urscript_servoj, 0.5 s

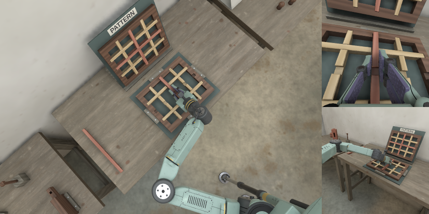R joints -38 87 91 117 146 76 -92, 832 -177 47, 80 -9 -59, 2 -98 17, 15. Torso joints 617. Base. Camera 655 91 1162, 14 -14 -98, -70 -72 0
servoj([-0.6584, 1.5164, 1.5963, 2.0338, 2.5424, 1.3248, -1.6010])
rq_move(223)
set_torso([0.617])
set_base([0.000, 0.000, 0.0000])

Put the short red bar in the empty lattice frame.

servoj([-0.6306, 1.5405, 1.6194, 2.0192, 2.5381, 1.3611, -1.5723])
rq_move(255)
set_base([0.000, 0.000, 0.0001])
